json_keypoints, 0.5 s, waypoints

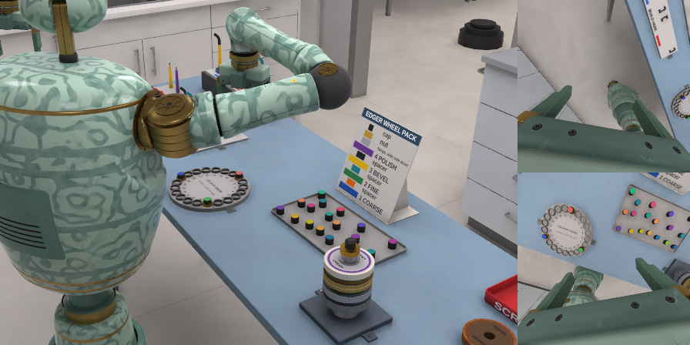R 362 -242 292, 0 0 -100, 0 -100 0, 110. L 394 483 336, 0 0 -100, 23 -97 0, 110. Base. Camera -941 -879 911, 80 37 -47, 42 -91 0
{"right": {"points": [361.9, -241.5, 412.3, 361.9, -176.7, 292.2, 362.1, -306.7, 292.4]}, "left": {"points": [394.2, 483.0, 456.4, 409.0, 419.7, 336.4, 379.1, 546.2, 336.4]}, "base": [0.0, 0.0, 0.000]}

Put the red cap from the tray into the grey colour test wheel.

{"right": {"points": [446.7, -315.0, 295.1, 423.6, -247.4, 178.8, 467.6, -369.6, 171.8]}, "left": {"points": [394.3, 483.2, 456.3, 409.2, 419.9, 336.3, 379.3, 546.4, 336.3]}, "base": [0.0, 0.1, 0.000]}
